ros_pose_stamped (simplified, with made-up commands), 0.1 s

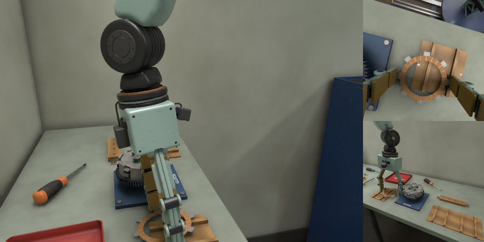R 673 105 25, -14 0 -99, -71 70 10, 127. Base. Camera 429 524 395, 42 -85 -32, -90 -44 0
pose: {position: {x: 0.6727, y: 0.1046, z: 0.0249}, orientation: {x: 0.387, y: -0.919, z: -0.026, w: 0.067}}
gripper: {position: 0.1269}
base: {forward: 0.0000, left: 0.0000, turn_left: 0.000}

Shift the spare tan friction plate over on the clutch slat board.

pose: {position: {x: 0.6718, y: 0.1042, z: 0.0269}, orientation: {x: 0.387, y: -0.920, z: -0.018, w: 0.054}}
gripper: {position: 0.1171}
